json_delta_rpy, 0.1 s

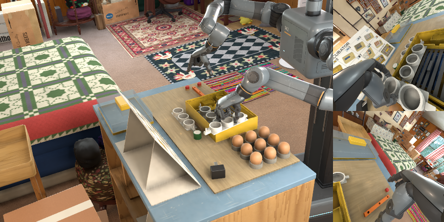R 527 -130 940, -1 0 -100, 66 -75 -1, 71, tips 16 -13 122, 29 106 124, 6 43 75, -13 41 66. L 530 254 896, 1 1 -100, -96 29 -1, 27, tips 16 -15 123, 26 -73 125, 6 -45 64, -14 -43 57. Base. Camera 950 1445 1704, -13 -85 -51, -98 20 -9

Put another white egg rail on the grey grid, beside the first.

{"left": {"position": {"x": -1.9, "y": -8.4, "z": -0.2}, "rotation": {"roll": -0.4, "pitch": 0.2, "yaw": -6.0}, "grip": 0.13}}
